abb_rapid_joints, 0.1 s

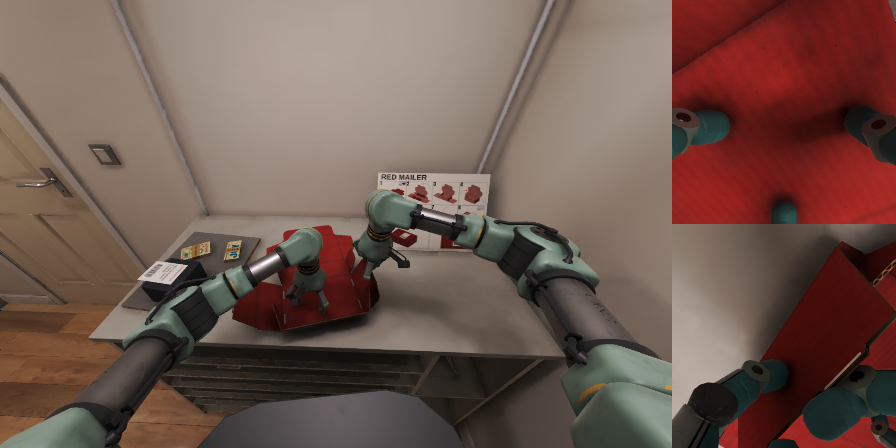R joints 77 32 -80 96 106 -107 -1, 551 -149 123, 16 3 -99, -13 99 1, 13, tips 0 -6 149, 16 11 108, -16 9 109. L joints 59 11 -68 78 98 -119 18, 525 29 16, 0 0 -100, -13 99 0, 77, tips 0 49 146, 39 -22 145, -40 -22 145. Torso joints 435. Base. Camera 109 -10 634, 79 -7 -61, -9 -100 0
T_ROB_R: MoveAbsJ [77.2,32.1,-80.1,96.2,106.2,-107.4,-0.7], vmax, fine, tool0;
T_ROB_R: g_MoveTo 13.0;
T_ROB_R: Set_thumb [0.0,-5.8,149.3];
T_ROB_R: Set_index [15.7,11.0,108.0];
T_ROB_R: Set_middle [-16.1,9.1,108.8];
T_ROB_L: MoveAbsJ [59.5,10.9,-68.2,78.3,97.7,-119.4,17.6], vmax, fine, tool0;
T_ROB_L: g_MoveTo 76.7;
T_ROB_L: Set_thumb [0.0,48.9,146.0];
T_ROB_L: Set_index [38.6,-22.5,145.1];
T_ROB_L: Set_middle [-39.6,-22.5,145.4];
Set_torso [435.4];
Set_base [0.0,0.0,0.0];

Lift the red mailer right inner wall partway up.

T_ROB_R: MoveAbsJ [85.4,25.3,-89.3,95.9,110.7,-117.2,12.5], vmax, fine, tool0;
T_ROB_R: g_MoveTo 10.7;
T_ROB_R: Set_thumb [0.0,3.2,144.5];
T_ROB_R: Set_index [17.2,8.4,108.1];
T_ROB_R: Set_middle [-16.3,9.1,108.7];
T_ROB_L: MoveAbsJ [58.1,10.7,-68.3,77.5,95.8,-118.2,16.3], vmax, fine, tool0;
T_ROB_L: g_MoveTo 86.2;
T_ROB_L: Set_thumb [0.0,50.9,146.7];
T_ROB_L: Set_index [43.9,-25.1,146.4];
T_ROB_L: Set_middle [-44.2,-25.4,146.5];
Set_base [-0.1,0.0,0.0];
